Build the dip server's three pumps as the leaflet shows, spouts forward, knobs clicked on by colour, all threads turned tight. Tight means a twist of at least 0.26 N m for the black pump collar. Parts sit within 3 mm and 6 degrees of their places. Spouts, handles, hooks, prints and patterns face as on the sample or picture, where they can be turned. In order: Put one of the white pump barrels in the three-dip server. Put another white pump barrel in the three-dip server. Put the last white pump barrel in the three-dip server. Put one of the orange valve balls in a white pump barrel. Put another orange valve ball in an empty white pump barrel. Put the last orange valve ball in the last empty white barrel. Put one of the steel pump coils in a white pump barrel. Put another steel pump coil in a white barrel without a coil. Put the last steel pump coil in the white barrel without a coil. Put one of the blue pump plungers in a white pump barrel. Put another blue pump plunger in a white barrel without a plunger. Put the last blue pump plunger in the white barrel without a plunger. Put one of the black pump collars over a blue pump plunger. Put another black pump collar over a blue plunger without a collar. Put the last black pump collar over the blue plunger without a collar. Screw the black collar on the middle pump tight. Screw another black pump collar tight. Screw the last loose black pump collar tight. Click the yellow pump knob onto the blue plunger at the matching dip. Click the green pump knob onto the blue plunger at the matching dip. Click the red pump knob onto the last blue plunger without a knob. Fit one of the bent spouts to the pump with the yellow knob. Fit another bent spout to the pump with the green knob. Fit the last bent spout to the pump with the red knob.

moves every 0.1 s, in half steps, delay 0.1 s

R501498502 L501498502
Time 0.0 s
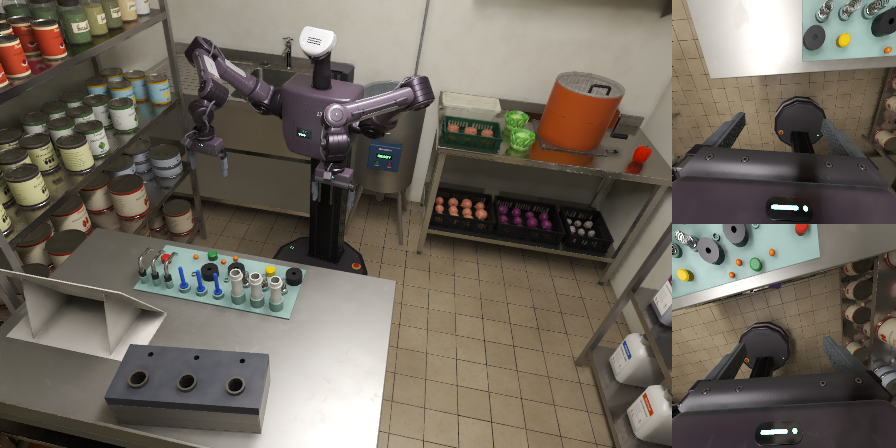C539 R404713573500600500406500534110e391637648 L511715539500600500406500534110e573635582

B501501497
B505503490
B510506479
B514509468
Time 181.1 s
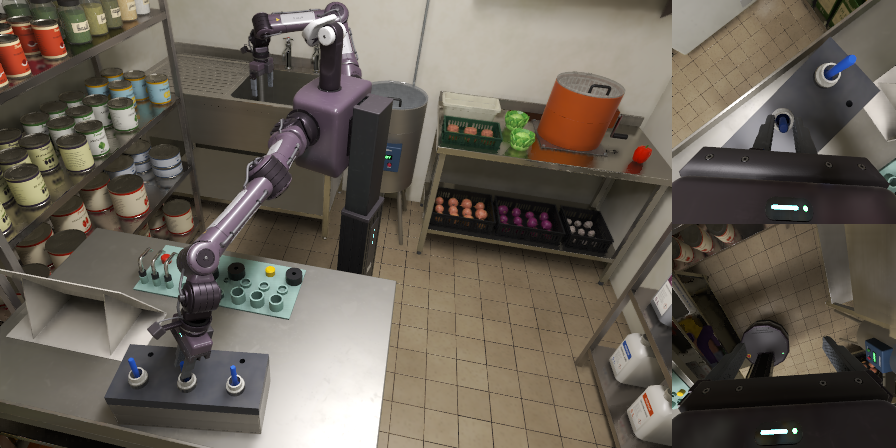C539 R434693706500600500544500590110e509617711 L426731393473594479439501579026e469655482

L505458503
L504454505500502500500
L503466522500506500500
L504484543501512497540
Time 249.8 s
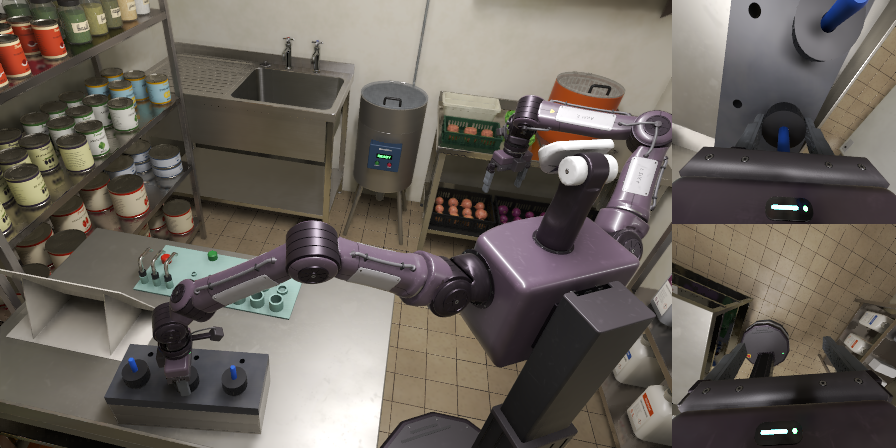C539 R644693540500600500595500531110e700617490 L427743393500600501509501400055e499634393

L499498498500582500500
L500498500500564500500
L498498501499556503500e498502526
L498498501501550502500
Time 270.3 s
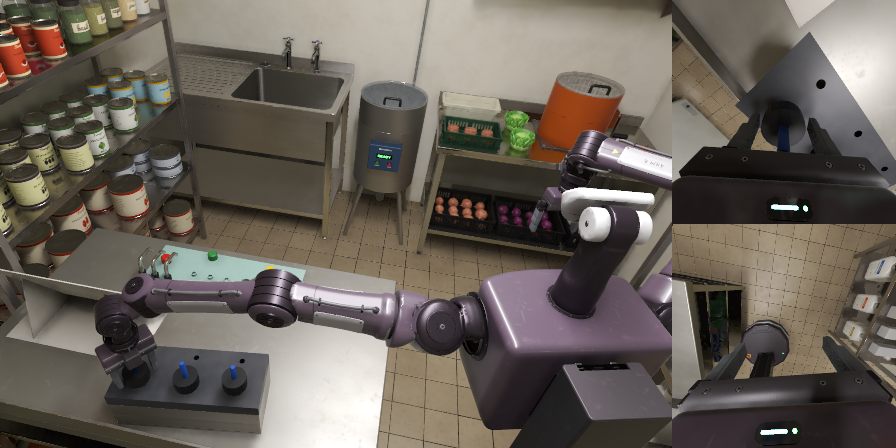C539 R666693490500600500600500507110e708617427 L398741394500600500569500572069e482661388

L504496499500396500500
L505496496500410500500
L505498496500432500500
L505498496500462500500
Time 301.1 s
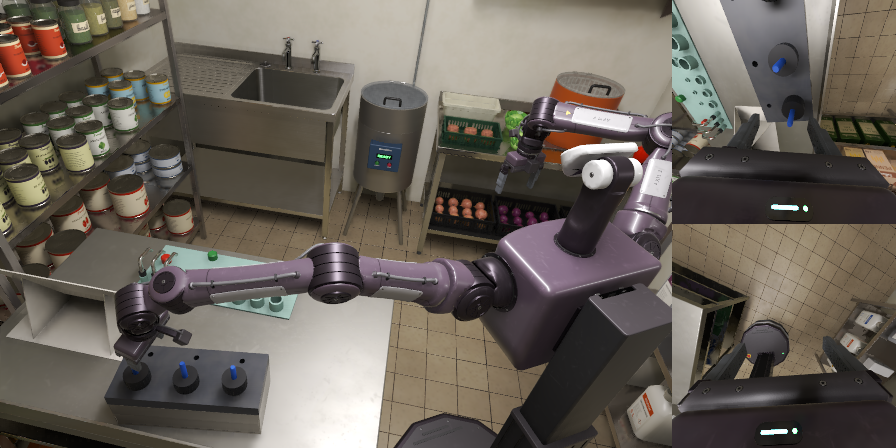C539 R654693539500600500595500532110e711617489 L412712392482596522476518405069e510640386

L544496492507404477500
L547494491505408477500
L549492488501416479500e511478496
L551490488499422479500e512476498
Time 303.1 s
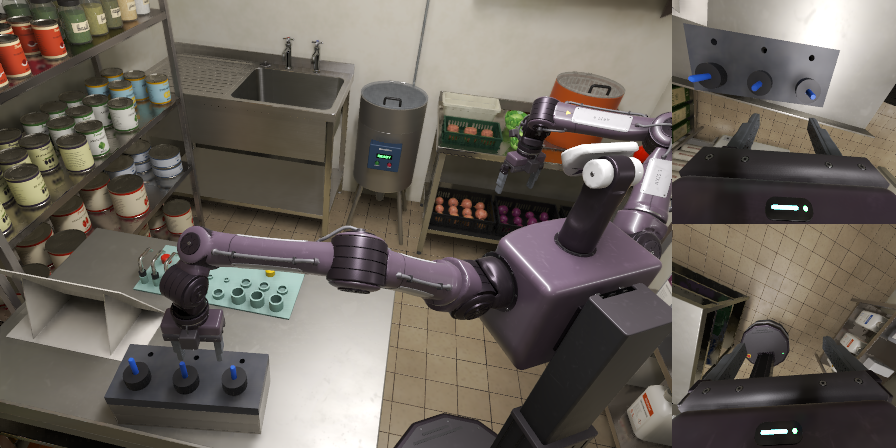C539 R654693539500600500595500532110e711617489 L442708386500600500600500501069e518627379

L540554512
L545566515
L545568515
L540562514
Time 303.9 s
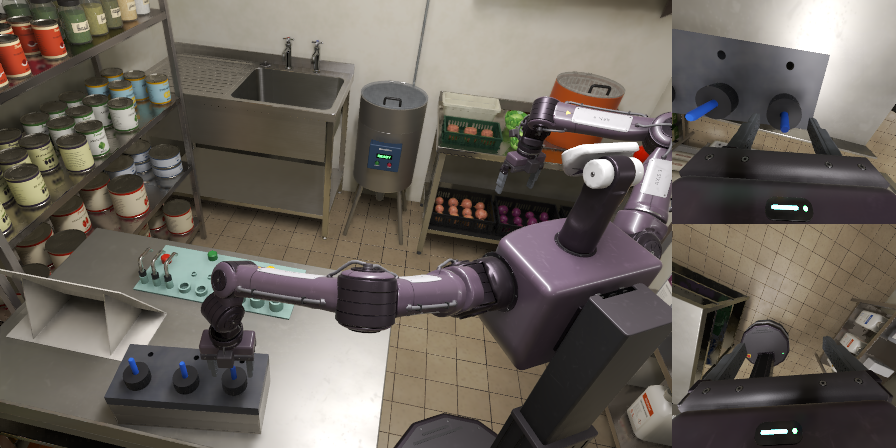C539 R654693539500600500595500532110e711617489 L455731391500600500600500501069e521634365

hold
L504498499
hold
hold
hold
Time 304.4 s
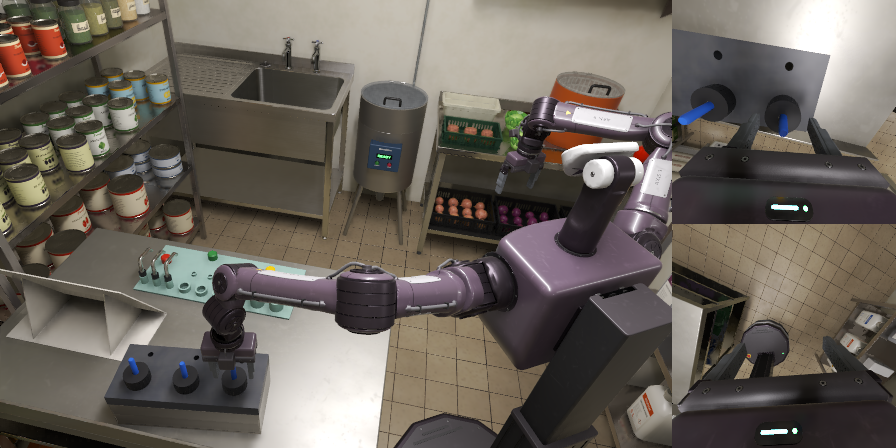C539 R654693539500600500595500532110e711617489 L456732392500600500600500501069e521634365

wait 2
L501498497
hold
L502498499
L502498499
hold
L502500499
L502508499
L502518499
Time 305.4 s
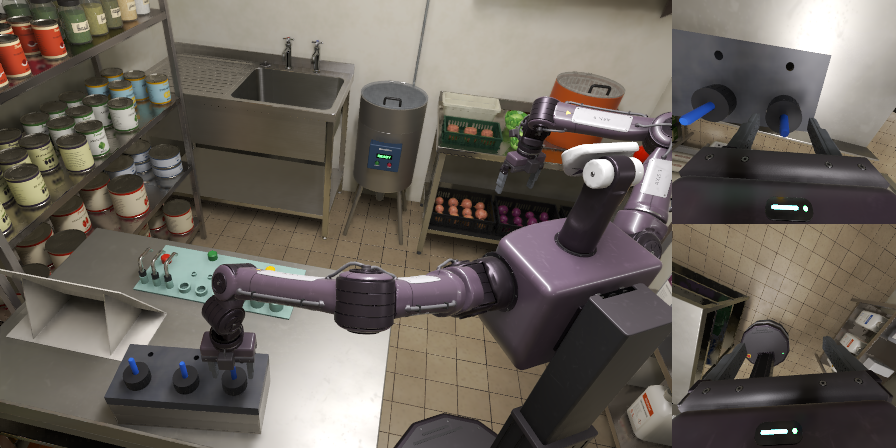C539 R654693539500600500595500532110e711617489 L455733392500600500600500501069e521634365

L502526499501498502500
L502530499
L504526499
L504518499
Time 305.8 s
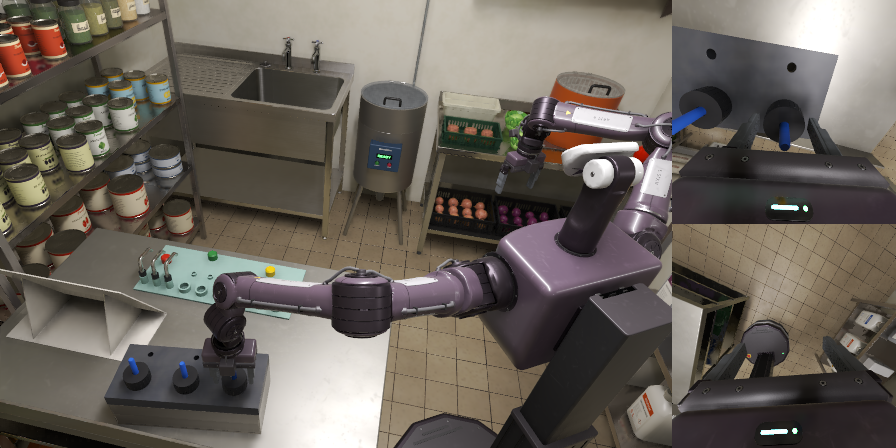C539 R654693539500600500595500532110e711617489 L455739392500600500600500502069e519637365

L504508499
hold
hold
L502496499500500500482
hold
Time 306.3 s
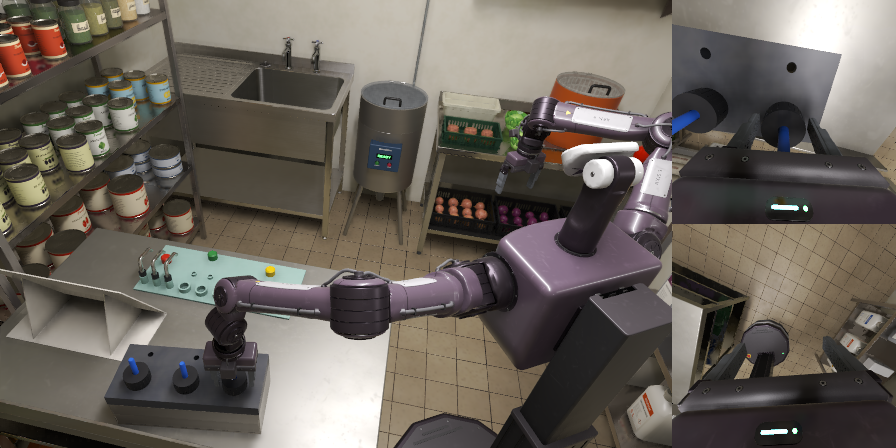C539 R654693539500600500595500532110e711617489 L455741392500600500600500502069e519638365

hold
hold
hold
hold
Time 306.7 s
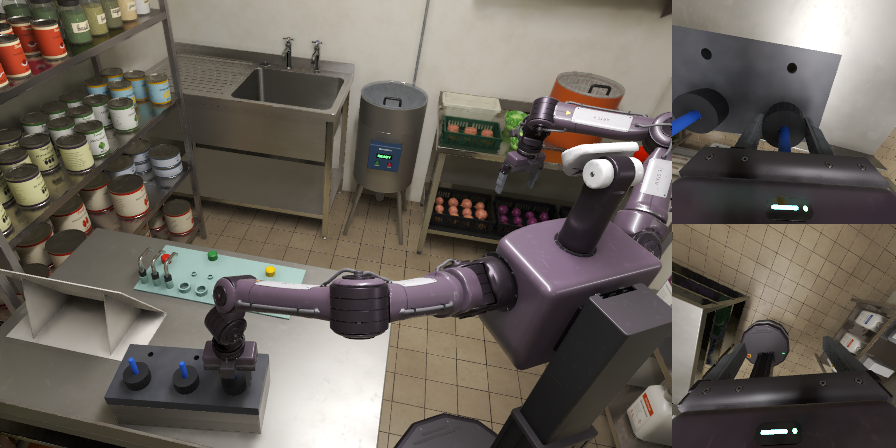C539 R654693539500600500595500532110e711617489 L455741392500600500600500502056e519638366

hold
L503498497500500500494
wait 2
L503500497500508500500
L503500497500518500500
L503500497500530500500
L503502497500546500500
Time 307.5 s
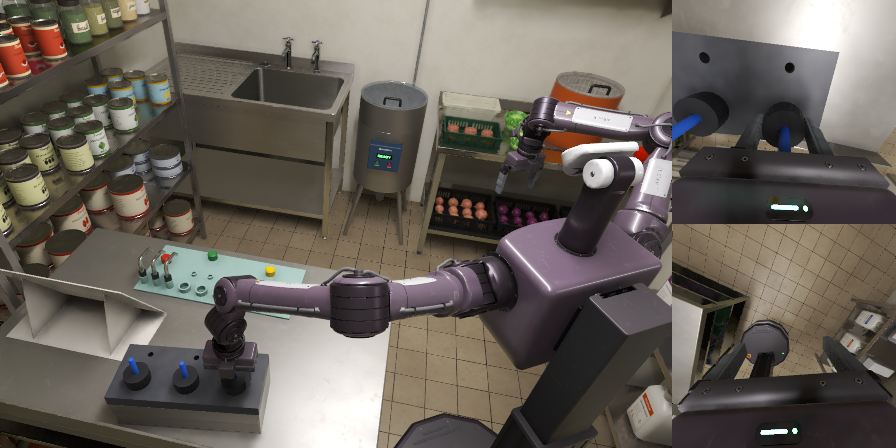C539 R654693539500600500595500532110e711617489 L455741392500600500600500495055e519637366

L503502497500574500500
L503502497500598500500
L503502497500608500500
L503502497500610500500
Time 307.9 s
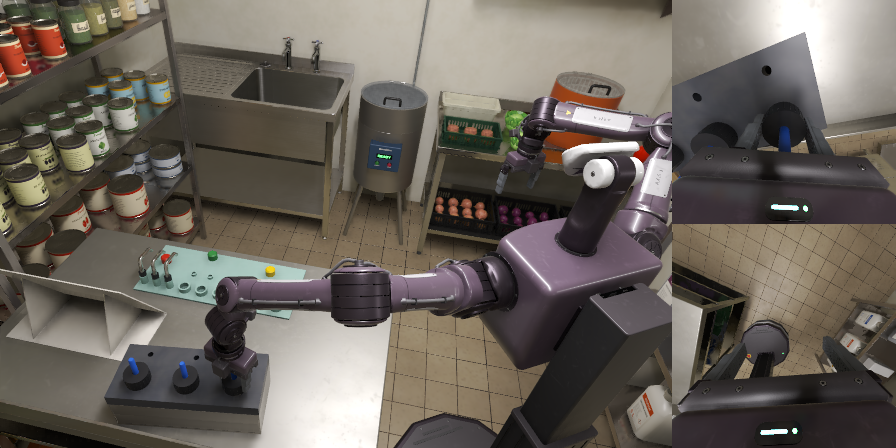C539 R654693539500600500595500532110e711617489 L455741392500600500584500446055e519634369

L503502497500610500500
L503502497500610500500
L502502499500610500500
L502502499500610500500
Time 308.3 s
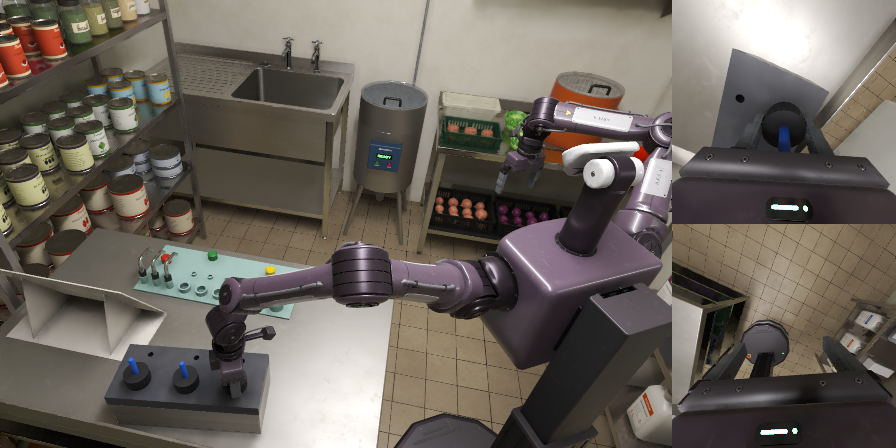C539 R654693539500600500595500532110e711617489 L455741392500600500516500401055e519629374

L502502499500610500500
L502502499500610500500
L502502499500610500500
L504502499500610500500
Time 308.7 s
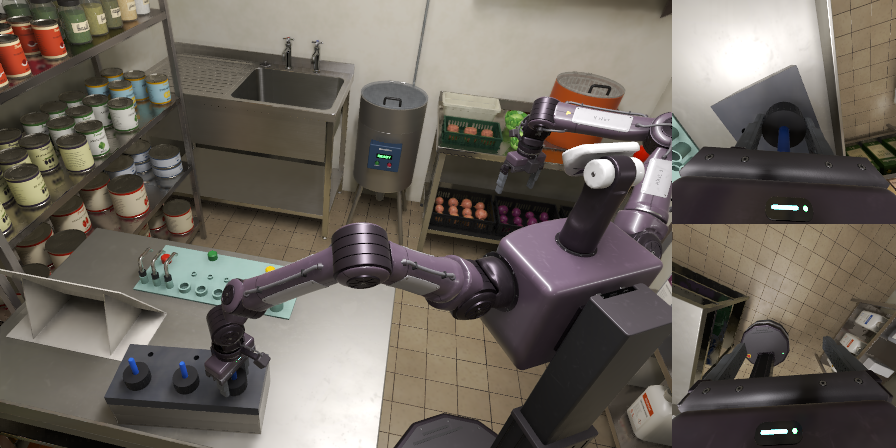C539 R654693539500600500595500532110e711617489 L455741392500600500438500421055e519624382

L504502499500610500500
L504502499500610500500
L504502499500610500500
L504502499500610500500
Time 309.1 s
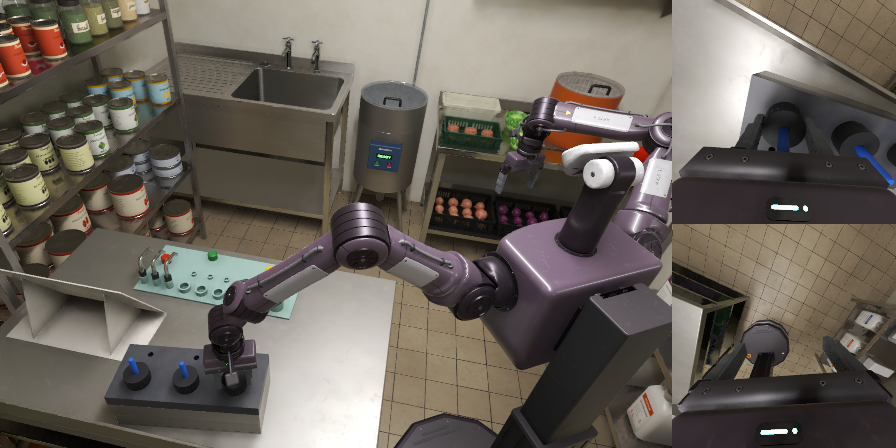C539 R654693539500600500595500532110e711617489 L455741392500600500400500493055e519621390

L504502499500610500500
L504502499500606500500
L504502499500590500500
L504502499500570500513
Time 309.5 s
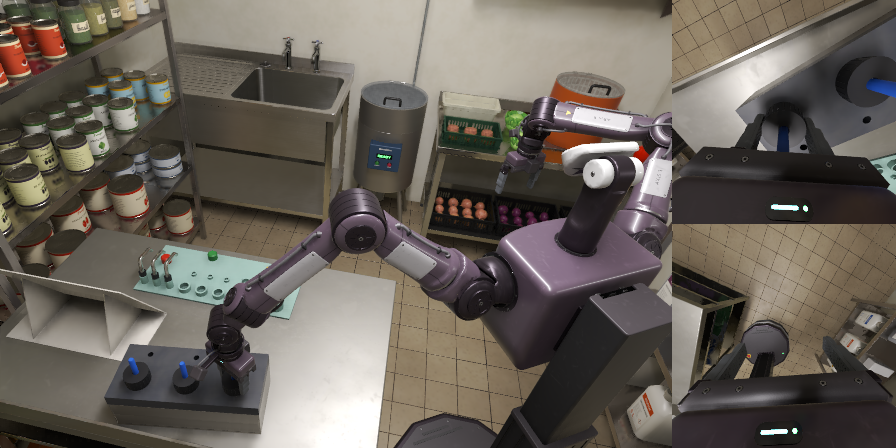C539 R654693539500600500595500532110e711617489 L455741392500600500427500568055e518621400

L504502499500540500500
L504502499500514500500
hold
hold
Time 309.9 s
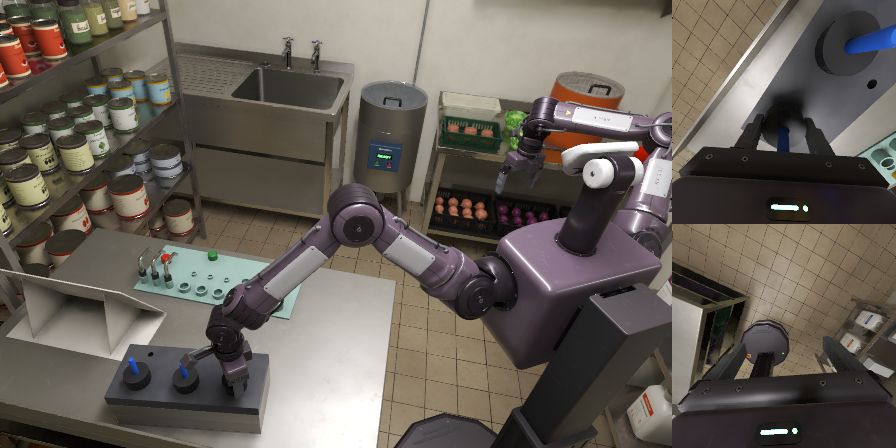C539 R654693539500600500595500532110e711617489 L455741392500600500454500589064e517621403

hold
L504496501
hold
hold
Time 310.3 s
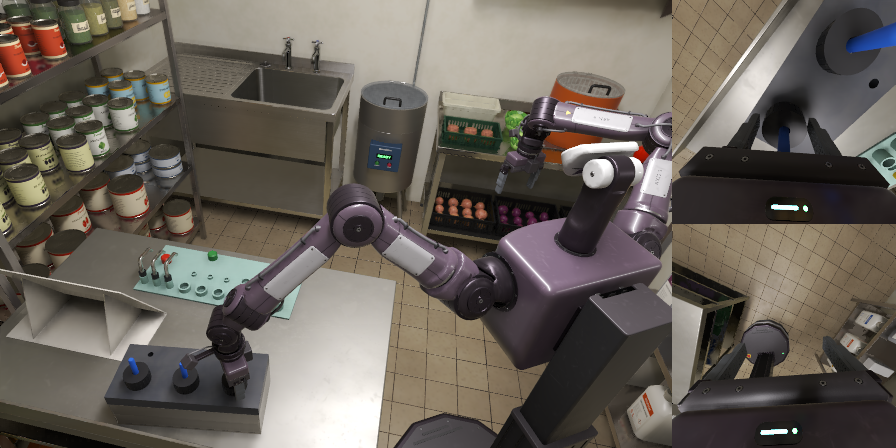C539 R654693539500600500595500532110e711617489 L456742392500600500453500588068e517621403

hold
L502498499500474500500
L502498499500444500500
L502496499500420500500
L502496499500402500500
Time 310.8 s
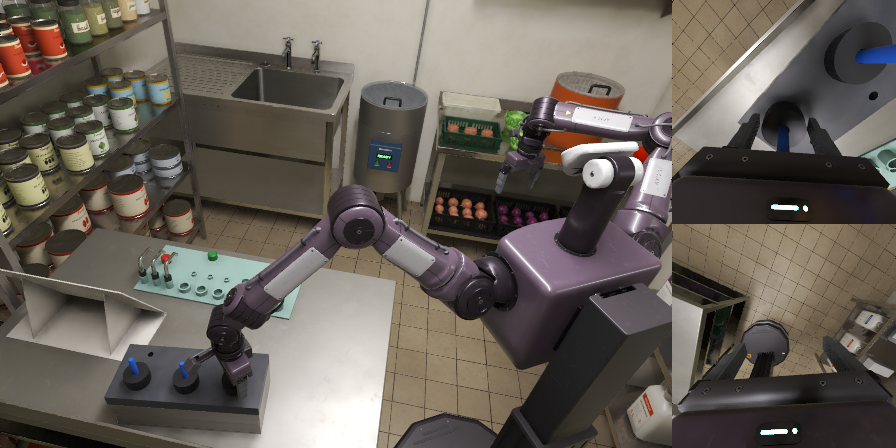C539 R654693539500600500595500532110e711617489 L455741392500600500436501577068e518621401

L502498499500396500500
L502498499500396500500
L502498499499394503500
L504498499498394501500
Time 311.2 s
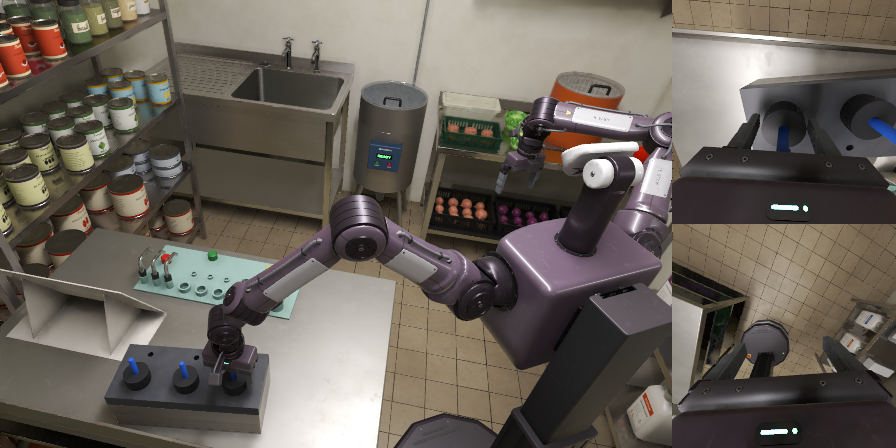C539 R654693539500600500595500532110e711617489 L455741392501600500401501511068e518621393

L504498499500396500500
L502498499500396500500
L502498499500396500500
L502496499501394502500
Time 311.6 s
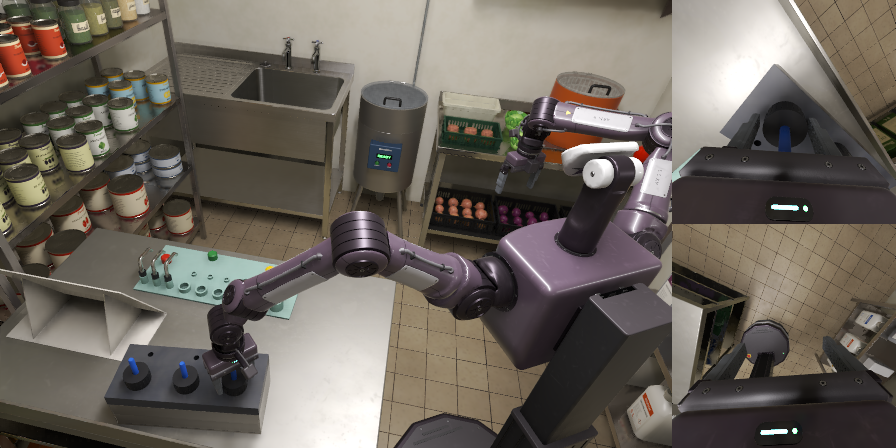C539 R654693539500600500595500532110e711617489 L455741392501600500423501436068e519623385

L504498499500394500500
L503498497500396500500
L502498499498396501500
L502498499498396501500
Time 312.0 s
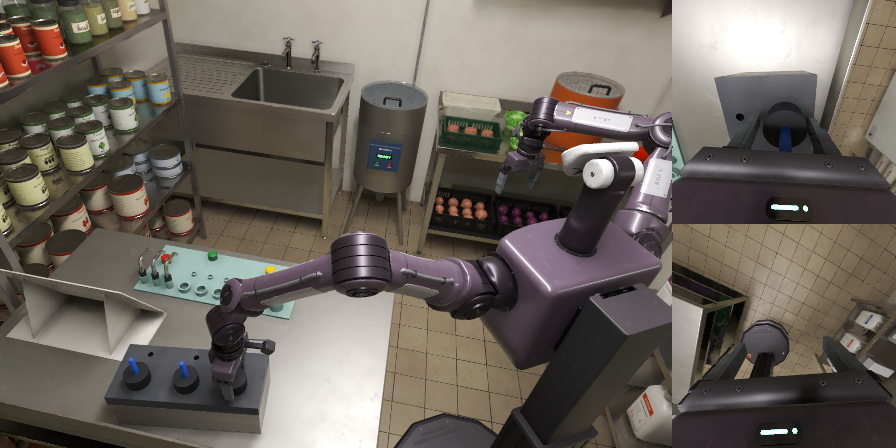C539 R654693539500600500595500532110e711617489 L455741392500600501493501400068e519627377

L502498499500394500500
L503498497500394500500
L503498497500396500500
L504498499500396500500
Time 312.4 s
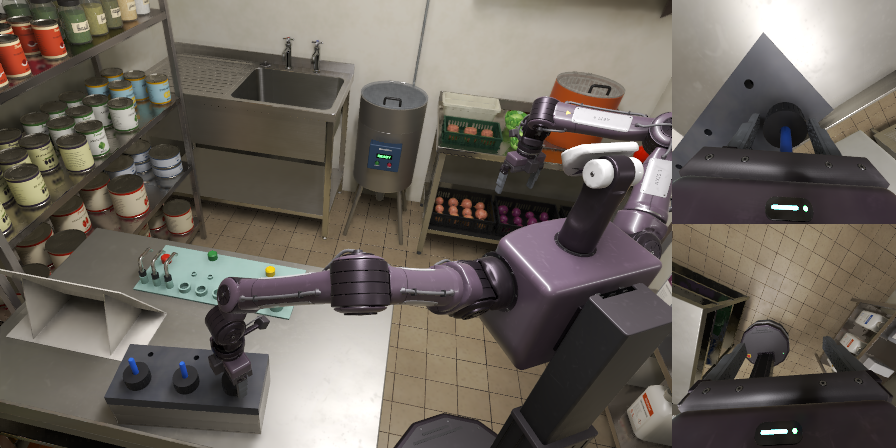C539 R654693539500600500595500532110e711617489 L455741392500600500568500426068e519632371

L502498499500394500500
L502498499500394500500
L504498499500396500500
L501498497500396500500
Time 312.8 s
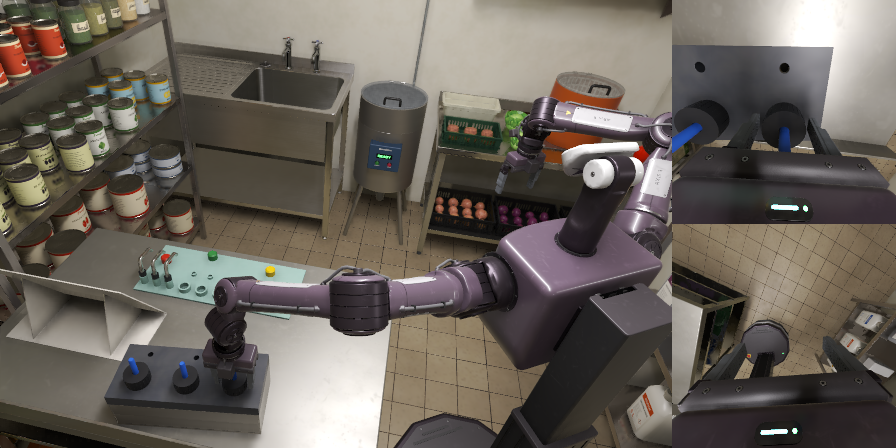C539 R654693539500600500595500532110e711617489 L455741392500600500600500498068e519638366

L502498499500394500500
L504498499500394500500
L504498499500394500500
L502498499500396500500
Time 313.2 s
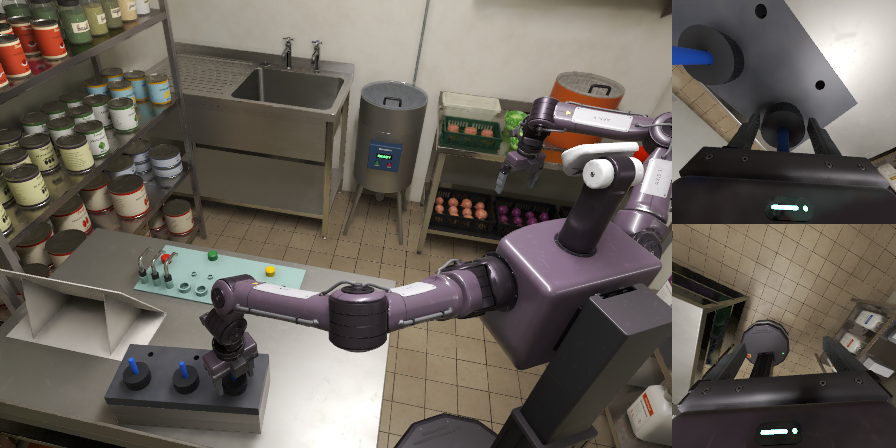C539 R654693539500600500595500532110e711617489 L455741392500600500564500577068e519644362

L501498497500396500500
L503498497500398500500
L504498499500412500500
L504498499500432500500
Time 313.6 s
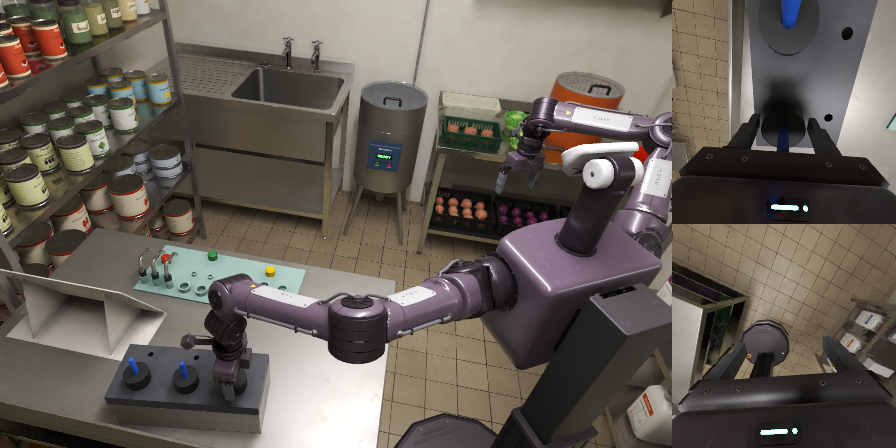C539 R654693539500600500595500532110e711617489 L455741392500600500500500600068e519647361

L502498499500462500500
L502498499
hold
L504498499500500500483
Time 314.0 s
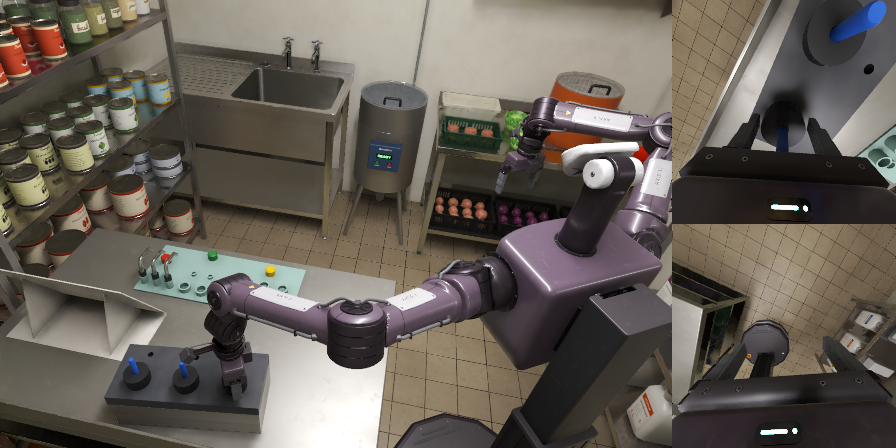C539 R654693539500600500595500532110e711617489 L455741392500600500468500595068e518648360

hold
L502498499
hold
hold
hold
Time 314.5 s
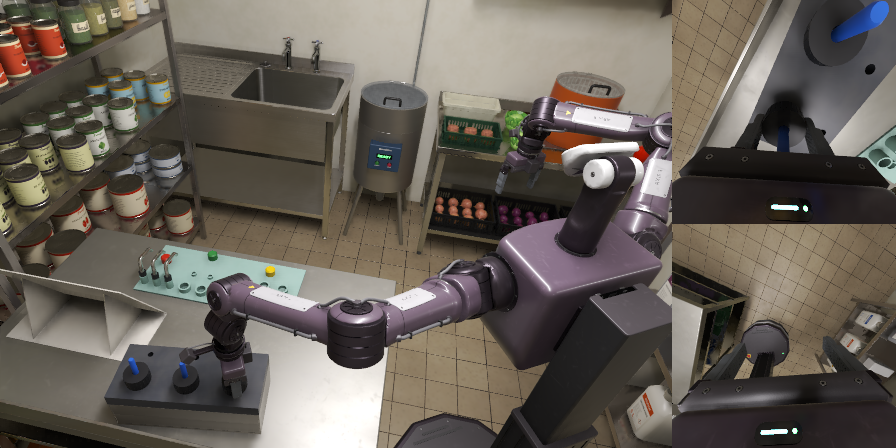C539 R654693539500600500595500532110e711617489 L455741392500600499467501595055e518648360

hold
L502498499501500502494
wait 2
L502498499500528500500
L503498501500558500500
L503498501501580502500
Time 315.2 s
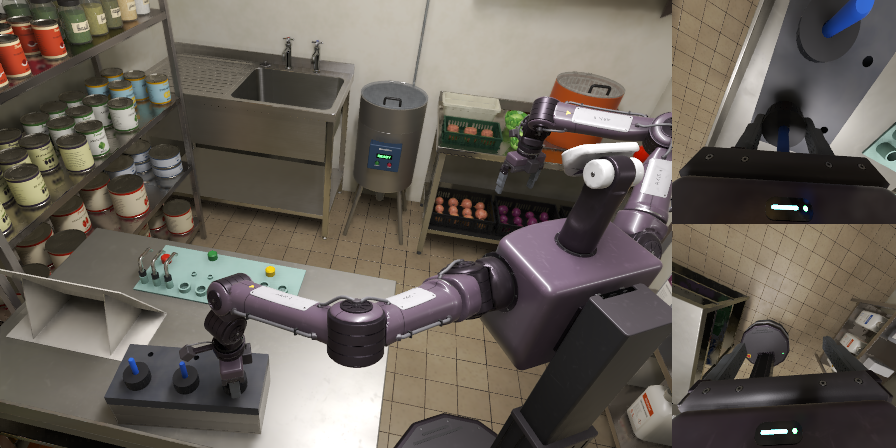C539 R654693539500600500595500532110e711617489 L455741392500600499482501598055e518648360

L503498501502596499500
L503498501502604499500
L503498501502606499500
L503498501502606499500
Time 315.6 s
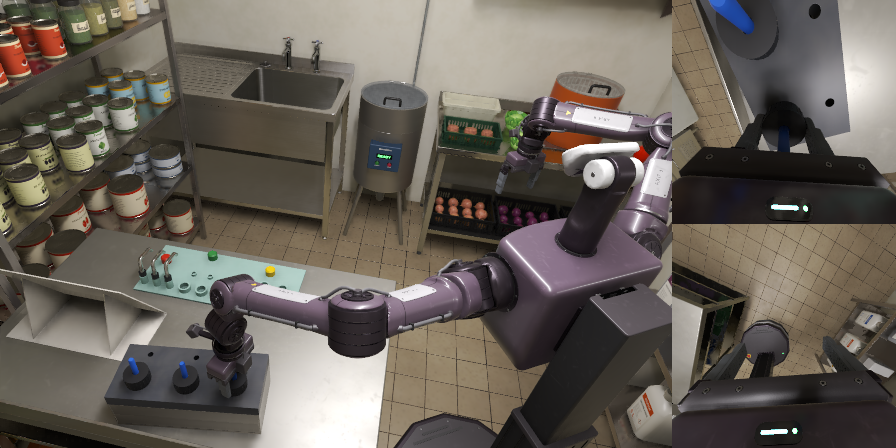C539 R654693539500600500595500532110e711617489 L455741392500600499552501586055e519644362

L503498501502606499500
L503498501502606499500
L503498501502606499500
L503498501500606500500
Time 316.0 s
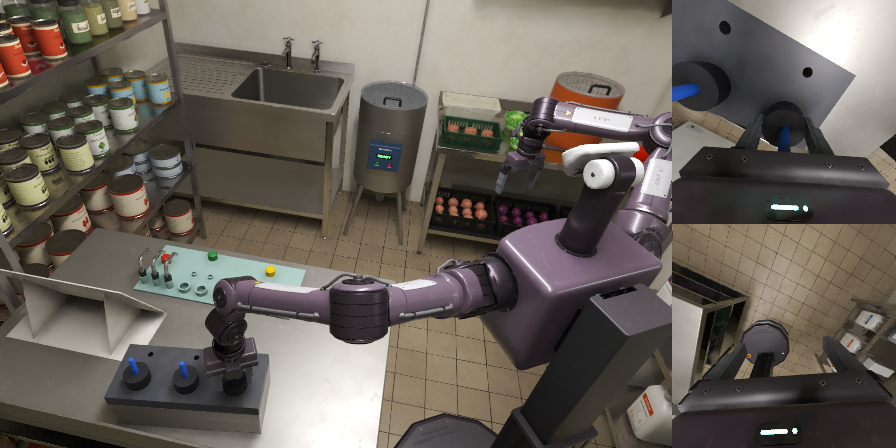C539 R654693539500600500595500532110e711617489 L455741392499600500599501512055e519638366

L503498501500606500500
L503498503500606500500
L503498503499606498500
L505498503499606498500
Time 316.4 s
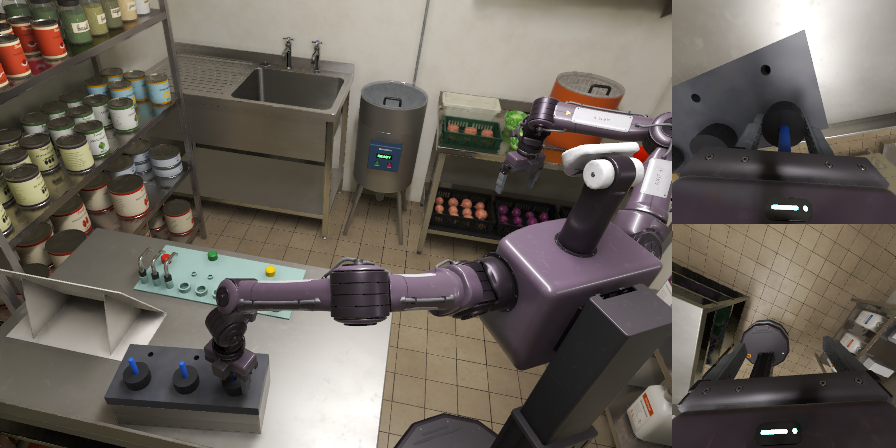C539 R654693539500600500595500532110e711617489 L455741392499600500583501444055e519634369

L504498501500606500500
L504498501500606500500
L504498501499606498500
L504498501500606500500
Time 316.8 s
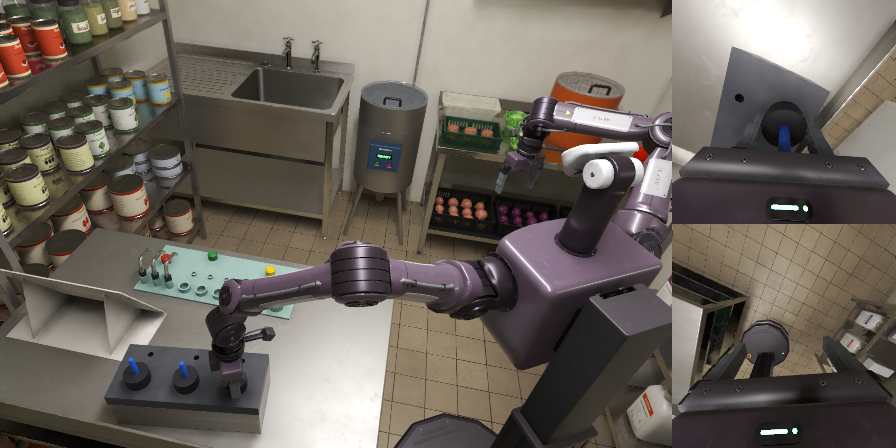C539 R654693539500600500595500532110e711617489 L455742392500600500517500402055e519629374

L504498501500606500500
L504498501500606500500
L504498501500606500500
L504498501500604500500
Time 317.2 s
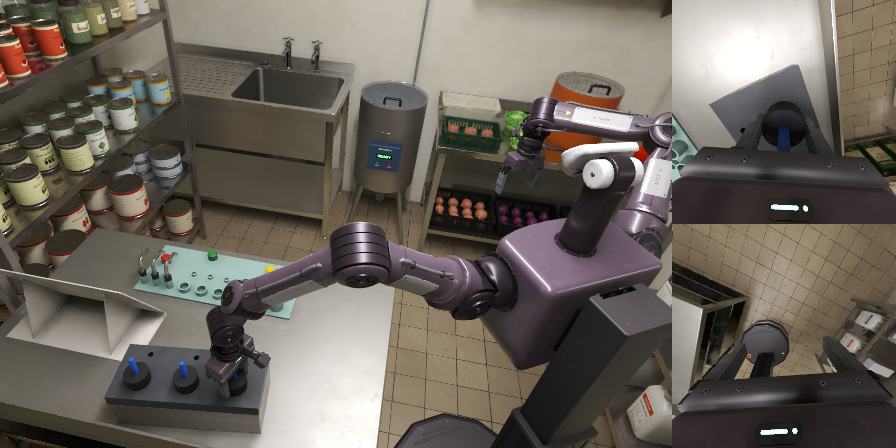C539 R654693539500600500595500532110e711617489 L455742392500600500433501426055e519624384

L504498501500604500500
L504498501500606500500
L504498501500606500500
L504498501500606500500
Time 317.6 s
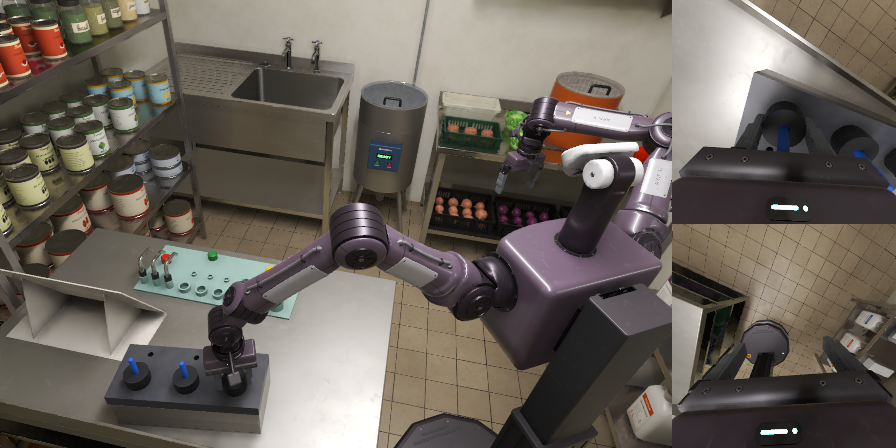C539 R654693539500600500595500532110e711617489 L455742392501600500401501487055e518622390

L504498499500606500500
L502498499500606500500
L503498501501602502500
L503498501501588502500
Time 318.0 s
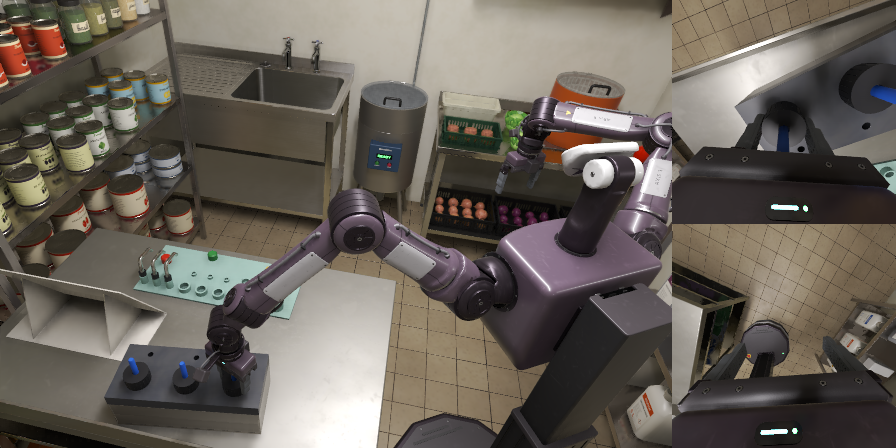C539 R654693539500600500595500532110e711617489 L455742392500600500422501562055e518621399

L503498501500568500514
L503498501500536500500
L503498501501512502500
hold
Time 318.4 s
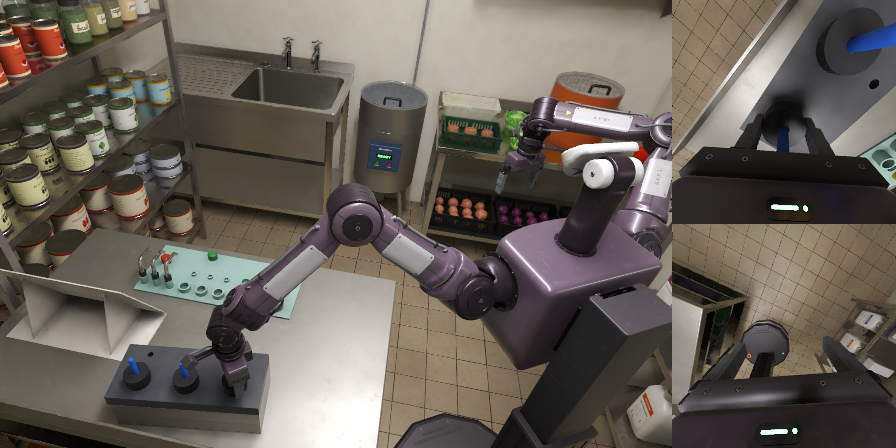C539 R654693539500600500595500532110e711617489 L455742392500600500454500589064e517622405

hold
hold
hold
hold
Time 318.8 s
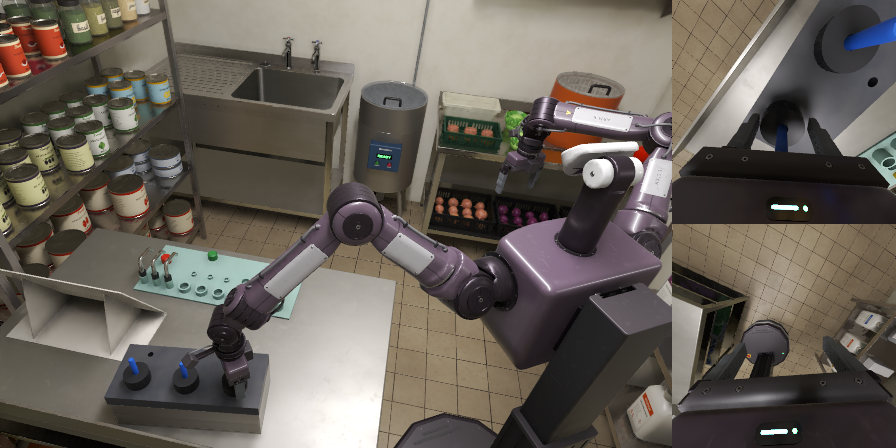C539 R654693539500600500595500532110e711617489 L455742392500600500454500589069e517622405

L501498497500472500500
L501498496500442500500
L503498495500420500500
L503496495500404500500e503500457
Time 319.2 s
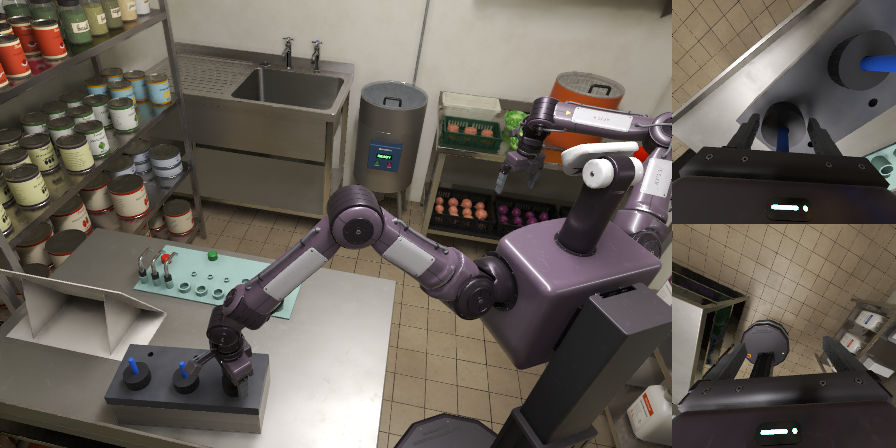C539 R654693539500600500595500532110e711617489 L455742392500600499424500565069e517621400

L503498497500396500500
L502498499500394500500
L502498499500394500500
L502498499500396500500
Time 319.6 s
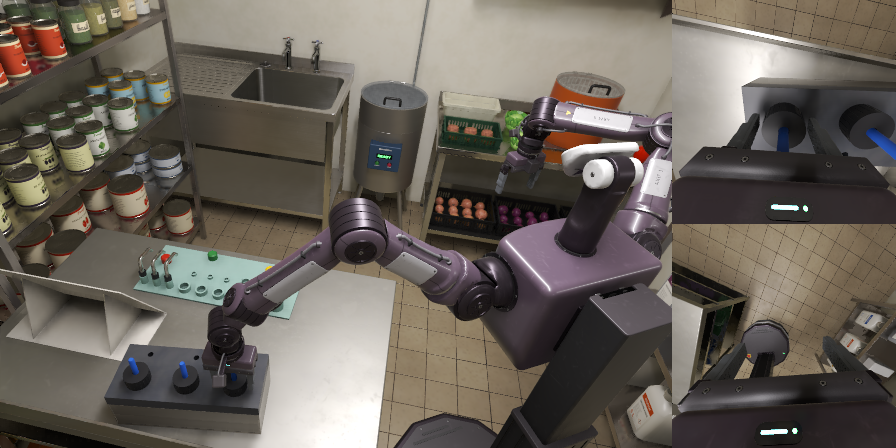C539 R654693539500600500595500532110e711617489 L455742391501600500400501500069e518622393

L502496499499396503500
L502498499498396501500
L504498499500394500500
L503498497500394500500
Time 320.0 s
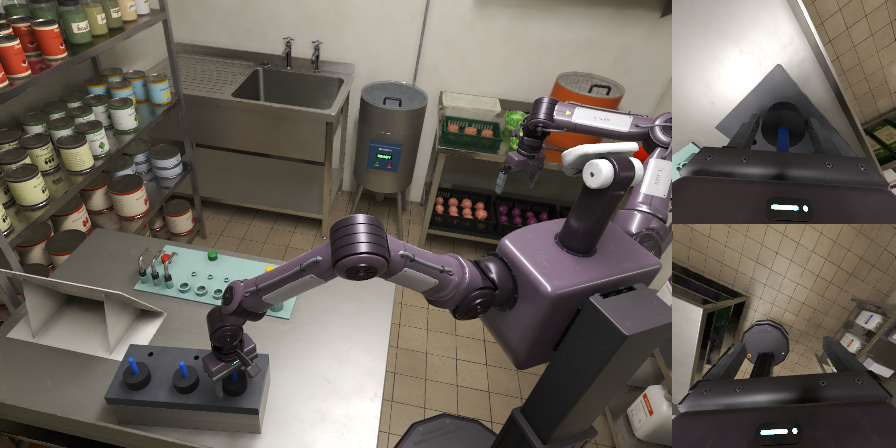C539 R654693539500600500595500532110e711617489 L455742392501600500430500428069e518624385

L503498497500396500500
L502498499500396500500
L502498499500396500500
L502498499498394501500
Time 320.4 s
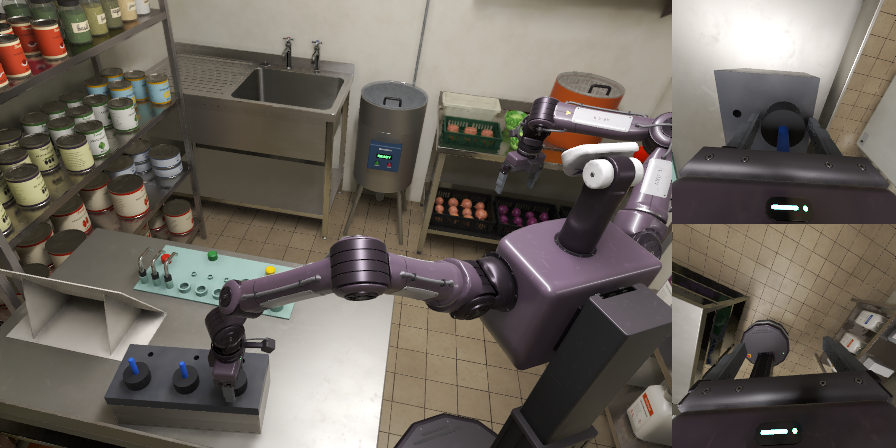C539 R654693539500600500595500532110e711617489 L455742392501600501503501400069e519628377

L504498499498394501500
L502498499500396500500
L501498497500396500500
L504498499500394500500
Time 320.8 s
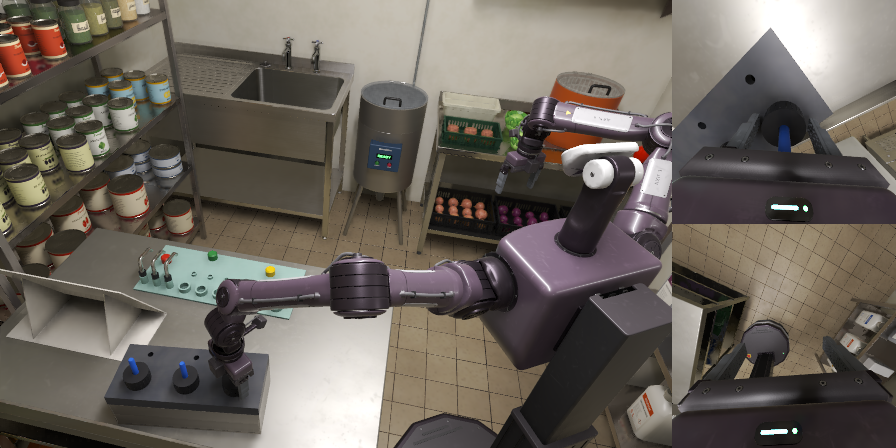C539 R654693539500600500595500532110e711617489 L455742392500600500574500433069e519633371

L504498499500394500500
L504498499500396500500
L501498497500396500500
L501498497500394500500
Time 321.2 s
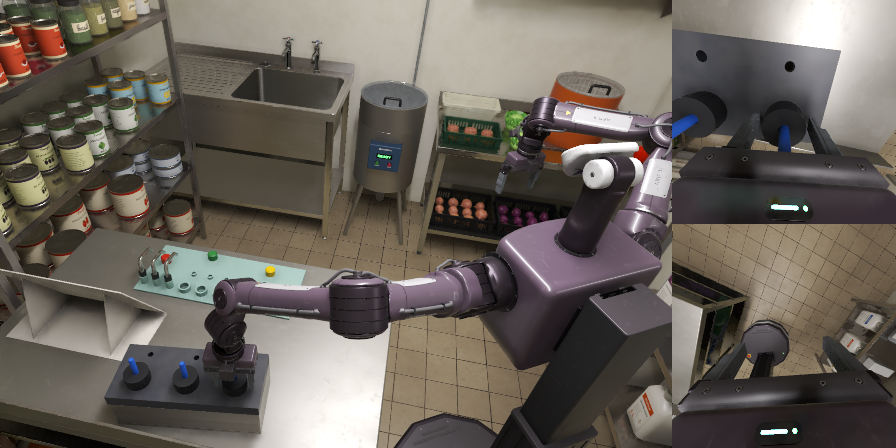C539 R654693539500600500595500532110e711617489 L455742392500600500600500507069e519638366

L504498499500394500500
L504498499500396500500
L502498499500396500500
L502498499500394500500
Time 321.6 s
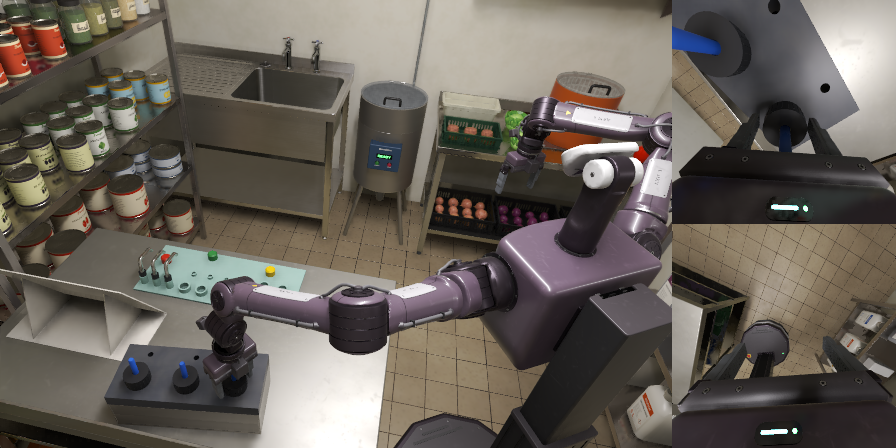C539 R654693539500600500595500532110e711617489 L455742391500600500564500577069e519643362

L502498499500394500500
L504498499500398500500
L503498497500412500500
L503498497500432500500
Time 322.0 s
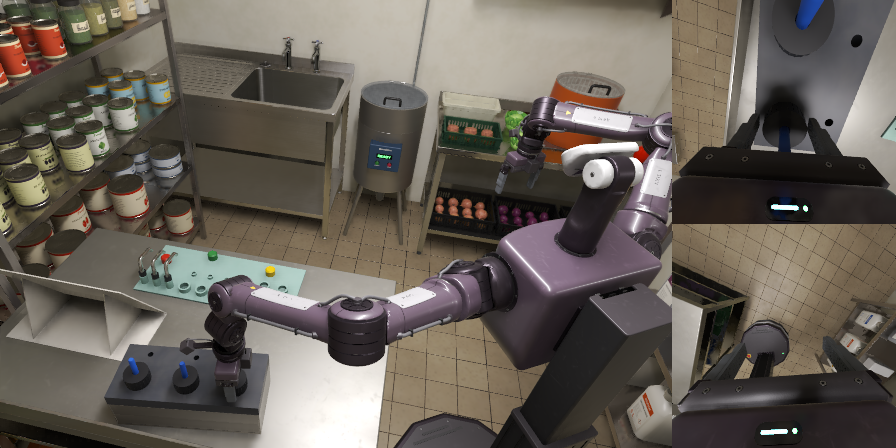C539 R654693539500600500595500532110e711617489 L455742392500600500491500600069e519647360

L502498499500462500500
hold
hold
L502498499500502500482
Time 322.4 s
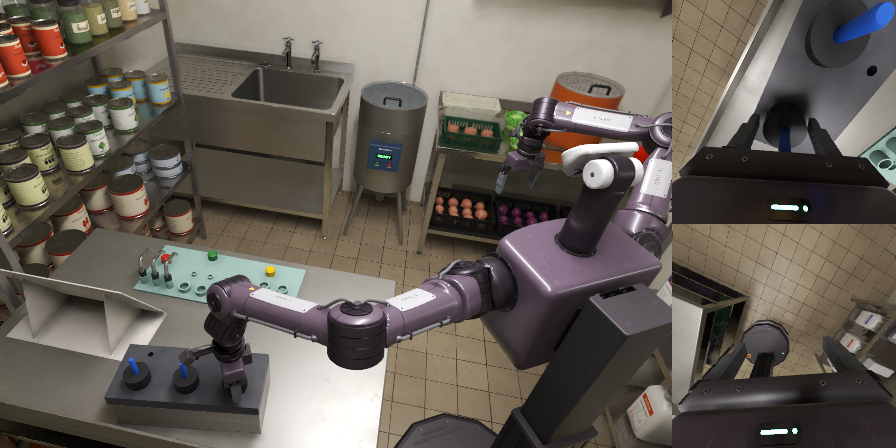C539 R654693539500600500595500532110e711617489 L455742391500600500467500595069e518649360

hold
hold
hold
hold
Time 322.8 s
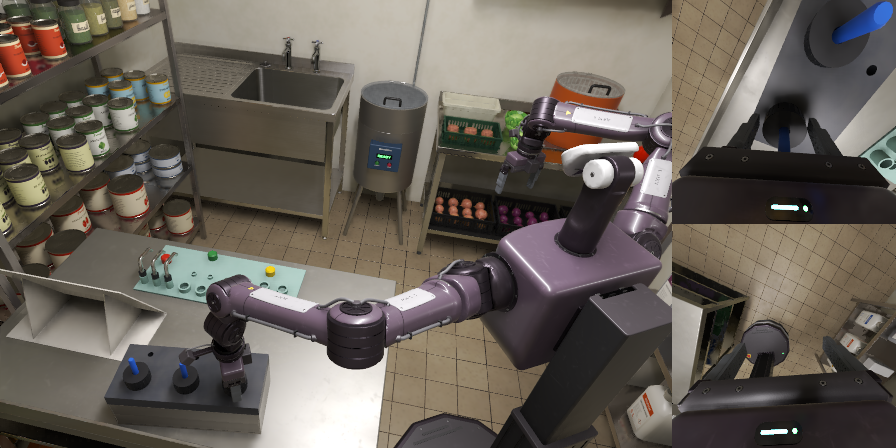C539 R654693539500600500595500532110e711617489 L455742391500600499468501595066e518649360

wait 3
L503498497500500500494
hold
hold
L503498497500526500500
L503498497500556500500
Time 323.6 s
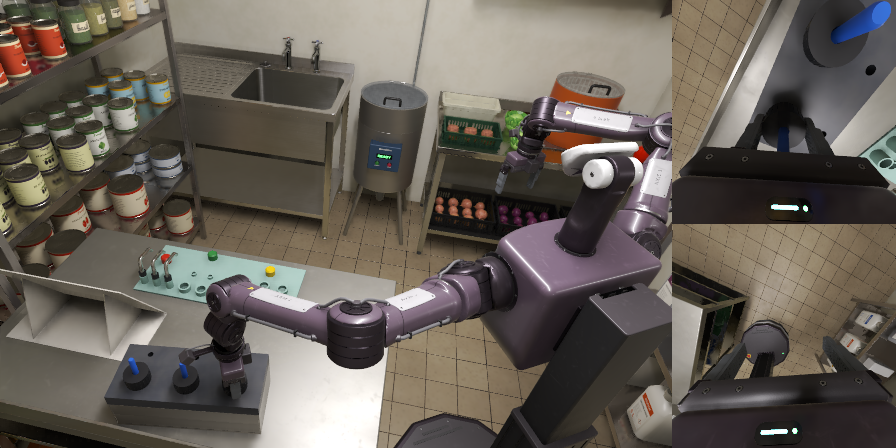C539 R654693539500600500595500532110e711617489 L455742392500600500468500595055e518649360

L503498497500580500500
L503498497500598500500
L505498496500606500500
L505498496500606500500
